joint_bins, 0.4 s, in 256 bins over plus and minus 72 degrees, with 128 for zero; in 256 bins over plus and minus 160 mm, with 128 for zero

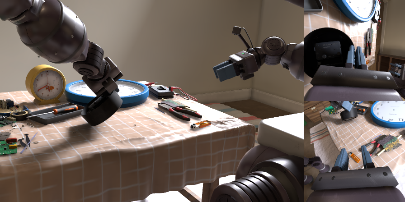R joints 32 35 -9 127 63 -46 138, 572 -113 616, 41 81 -42, 89 -45 0, 36. L joints 90 78 -83 110 -14 -13 -44, 707 187 563, 51 -61 -60, -15 -76 64, 5. Torso joints 6. Camera -236 610 812, 83 -50 -27, -50 -86 4

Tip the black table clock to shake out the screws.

128 128 128 128 128 128 128 99 144 122 105 130 128 112 103 1 128
